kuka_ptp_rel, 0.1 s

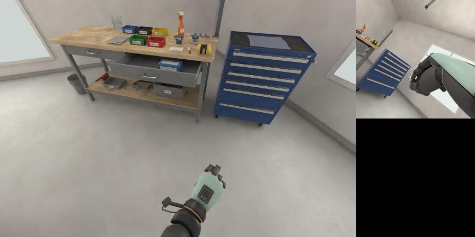R joints -20 -8 134 0 -40 0, 464 186 715, 72 26 -65, 61 22 76, 6, tips 15 36 124, 21 58 125, 5 56 125, -12 43 55, -28 41 50. Torso joints 143. Base. Head 57 46. Camera 244 68 1221, 38 59 -72, 84 -54 0

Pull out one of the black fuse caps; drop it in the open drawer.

PTP_REL {A1 -0.11, A2 -0.07, A3 0.05, A4 0.14, A5 0.00, A6 -0.07}
GRIP(0.0)
SET_base({forward 21.6, left 23.3, turn_left 0.85})
